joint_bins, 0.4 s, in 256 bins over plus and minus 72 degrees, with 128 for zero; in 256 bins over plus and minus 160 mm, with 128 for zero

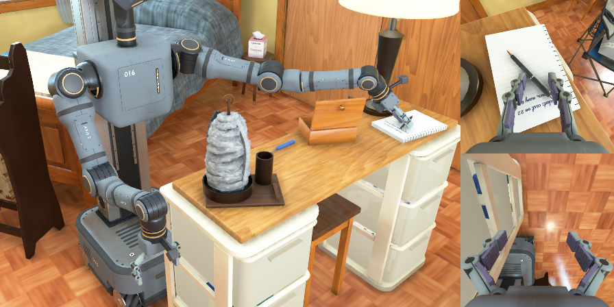R joints 23 0 86 0 -109 0, 531 -217 515, 0 0 -100, 0 -100 0, 106. L joints 69 41 26 -4 -59 -148, 635 742 737, 38 59 -72, 88 -46 9, 42. Torso joints 404. Camera 1394 -670 1462, -67 55 -51, 63 78 1

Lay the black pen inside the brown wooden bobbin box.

128 128 128 128 128 128 255 127 128 130 129 127 128 6 128
